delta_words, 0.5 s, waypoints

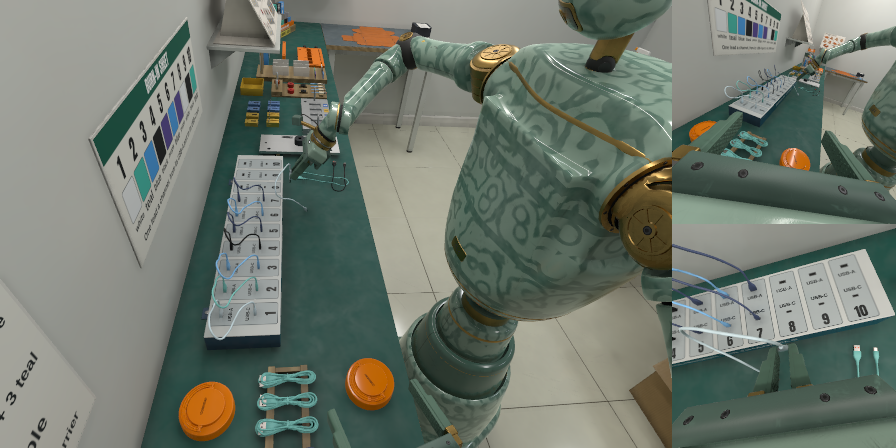R -68 602 886, -55 83 -6, -10 0 100, 14. L 96 490 199, -36 21 91, 93 1 37, 110. Base. Camera 717, 6 66 75, 100 -9 0

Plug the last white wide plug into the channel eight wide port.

R left 127 down 18 away 5 tipaway 1 tipright 1 close 14 L right 0 tipaway 0 B500500500
